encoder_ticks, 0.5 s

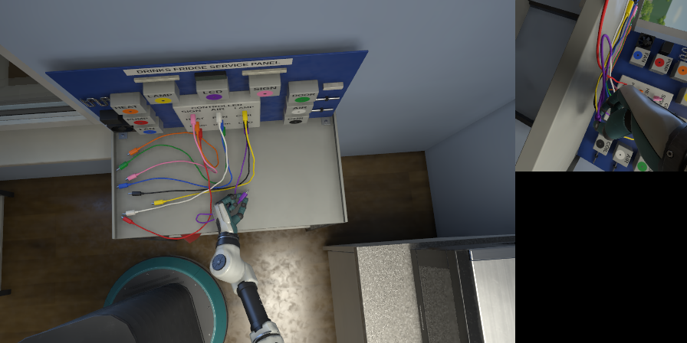R joints -40 50 97 -66 -24 45, 331 -492 44, 46 -77 -44, 83 55 -10, 1, tips 14 34 124, 16 57 125, 7 44 64, -10 41 57, -21 40 52. Torso joints 440. Base. Camera 185 -498 1270, 17 -5 -98, -30 -95 0
1588,2614,3156,1300,1770,2565,1,14,34,124,16,57,125,7,44,64,-10,41,57,-21,40,52,440,0,0,2048

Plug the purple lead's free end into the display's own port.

1519,2609,3414,1616,1490,1929,0,17,54,117,20,37,117,7,45,63,-11,43,56,-21,41,51,440,0,0,2048
